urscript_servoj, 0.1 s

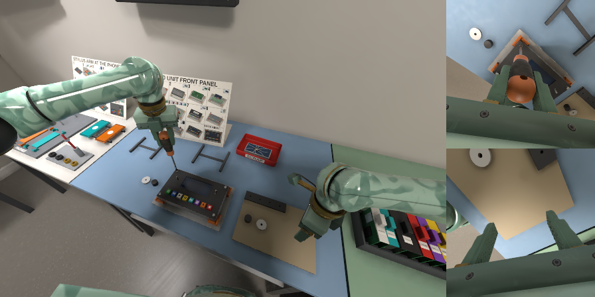R joints 78 55 -96 134 100 -101 56, 318 -207 97, -1 -1 -100, 83 -56 -1, 73. L joints 92 45 -84 97 125 -114 -78, 501 232 209, 0 0 -100, 22 -98 0, 31. Torso joints 356. Base. Camera 139 7 573, 69 7 -72, 10 -100 0
servoj([1.3644, 0.9671, -1.6675, 2.3468, 1.7458, -1.7541, 0.9799]) # right
rq_move(85) # right
servoj([1.6049, 0.7823, -1.4663, 1.6871, 2.1866, -1.9911, -1.3606]) # left
rq_move(183) # left
set_torso([0.356])
set_base([0.000, 0.000, 0.0000])

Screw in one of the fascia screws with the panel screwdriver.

servoj([1.3650, 0.9667, -1.6670, 2.3453, 1.7473, -1.7543, 0.9786]) # right
servoj([1.6058, 0.7804, -1.4741, 1.6844, 2.1810, -1.9813, -1.3226]) # left
rq_move(255) # left
set_base([0.000, 0.000, -0.0007])
